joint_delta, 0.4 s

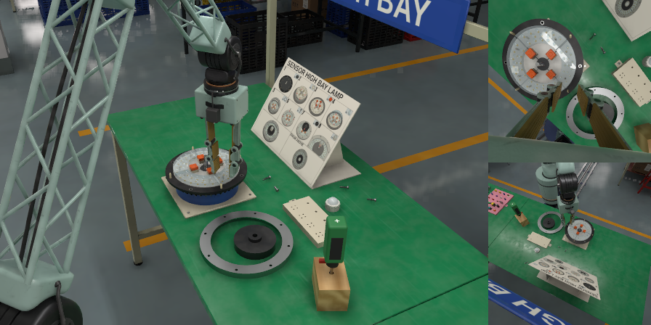R joints 50 31 107 0 42 0, 499 -552 142, 1 -1 -100, -77 -64 0, 44. Torso joints 34. Camera -592 -102 913, 76 -36 -54, -43 -90 -1

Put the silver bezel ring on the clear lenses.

R516473633500400573500
